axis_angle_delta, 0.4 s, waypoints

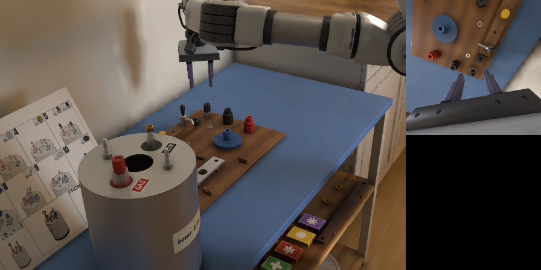R 788 -243 144, -2 0 -100, 92 39 -2, 43. Base. Camera 215 1001 776, 36 -78 -51, -92 -39 -5

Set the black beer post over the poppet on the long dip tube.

position: 0.9 -4.0 -4.6; rotation: 0.02 -0.11 0.99 5.1
base: 0.0 0.0 0.0
